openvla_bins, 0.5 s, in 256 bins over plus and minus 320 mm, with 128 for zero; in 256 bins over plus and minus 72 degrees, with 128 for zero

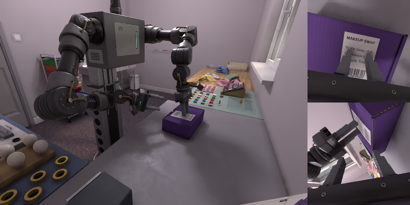R 31 6 777, 95 17 26, -28 80 53, 60. L 167 54 773, 15 95 28, -55 32 -77, 30. Base. Camera 1197, 2 -92 -39

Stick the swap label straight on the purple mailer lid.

112 131 101 132 120 125 140 126 132 131 128 128 128 69 128 128 128
